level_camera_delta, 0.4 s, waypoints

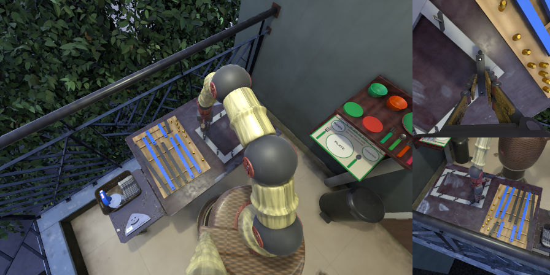R -4 1003 542, 0 100 0, -99 0 10, 20. Base. Camera 1682, 0 90 43, 100 0 0

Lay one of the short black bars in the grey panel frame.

R500505501500500500493 B500500500
